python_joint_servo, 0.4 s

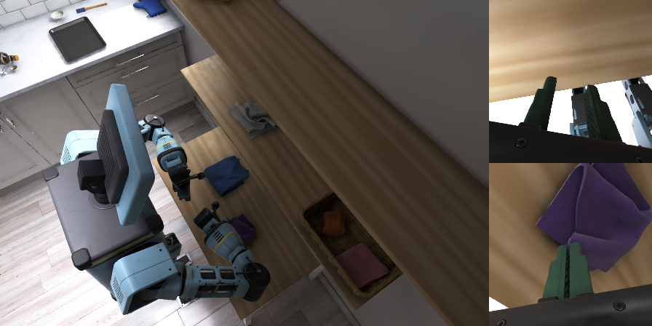R joints 72 32 -104 126 40 -92 34, 306 -129 863, 30 -13 -95, 87 -38 32, 2. L joints 61 31 -82 133 59 -102 72, 242 96 923, 1 1 -100, -42 -91 -1, 32. Torso joints 516. Base. Camera 158 -553 2236, 26 43 -87, 85 -53 -1
right.servo_j([1.253, 0.561, -1.824, 2.202, 0.690, -1.606, 0.595])
right.gripper.move(0.002)
left.servo_j([1.073, 0.542, -1.437, 2.323, 1.028, -1.788, 1.257])
left.gripper.move(0.032)
torso.move(0.516)
base.move(0.000, 0.000, 0.000)

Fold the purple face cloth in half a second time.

right.servo_j([1.222, 0.478, -1.768, 2.113, 0.724, -1.672, 0.707])
right.gripper.move(0.000)
left.servo_j([1.073, 0.542, -1.437, 2.323, 1.028, -1.787, 1.256])
